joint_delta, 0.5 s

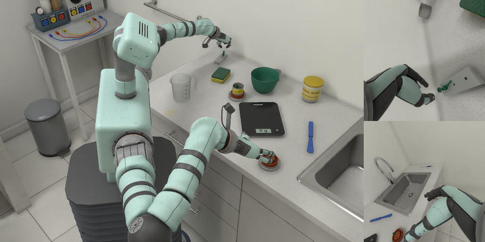R joints 12 102 27 143 -122 80 -62, 395 -241 296, 49 68 -54, 65 -70 -29, 81, tips 13 -10 103, 18 89 104, 3 90 105. L joints 42 87 -47 50 110 -37 -41, 504 747 68, 10 54 -83, -98 18 0, 10, tips 13 -23 104, 13 -55 106, 6 -37 63. Torso joints 265. Base. Camera 127 -990 1031, 6 77 -64, 99 -11 -4

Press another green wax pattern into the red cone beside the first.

R500501500500500500501500 L496483505477498511481501i500500500m500500500 B500500500
